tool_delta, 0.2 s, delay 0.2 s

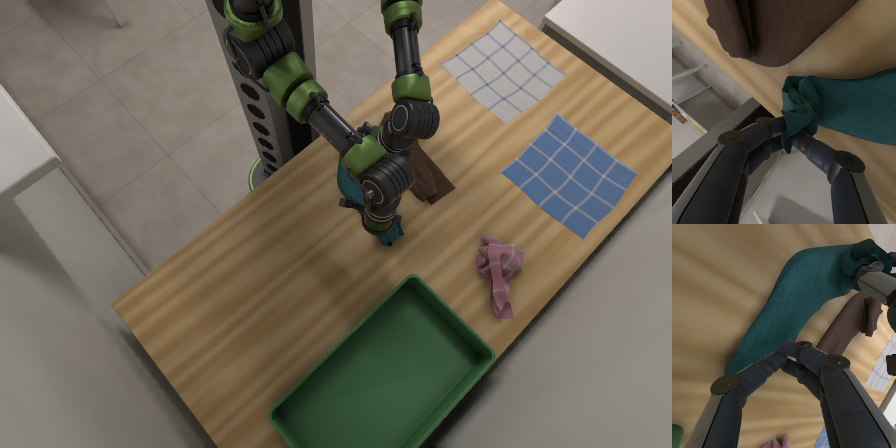R 108 890 349, 13 89 44, 20 -45 87, 0, tips 0 -5 144, 12 3 146, -12 3 146. L 68 897 538, -30 75 59, -34 50 -80, 0, tips 0 10 144, 12 -2 145, -12 -3 146. Base. Camera 1750, 1 94 33, 100 -1 0

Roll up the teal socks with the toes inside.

R500500500t500500499i500499499m500499500 L508515507508501500501t500478488i500517490m500518490 B500500500
